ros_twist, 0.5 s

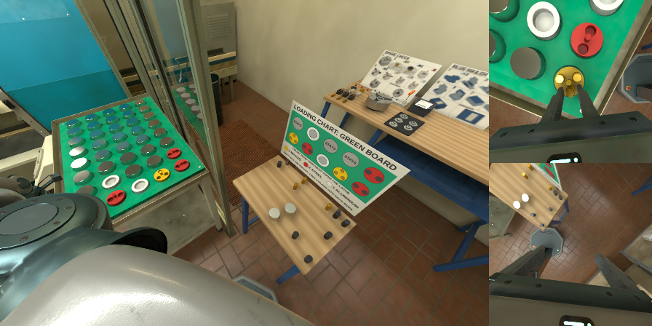R 333 -359 484, 0 0 -100, 0 -100 0, 128. L 101 807 56, 14 1 -99, 7 -100 0, 34. Base. Head 25 50. Camera 121 33 764, 58 27 -77, 42 -91 0

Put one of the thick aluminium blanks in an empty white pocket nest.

right_twist: {linear: {x: 0.000, y: 0.001, z: 0.000}, angular: {x: 0.00, y: 0.00, z: 0.00}}
right_gripper: {position: 0.128}
left_twist: {linear: {x: 0.000, y: 0.000, z: 0.043}, angular: {x: 0.00, y: 0.00, z: 0.00}}
left_gripper: {position: 0.028}
cmd_vel: {linear: {x: 0.000, y: 0.000}, angular: {z: 0.000}}
head: {pan: 0.00, tilt: 0.00}
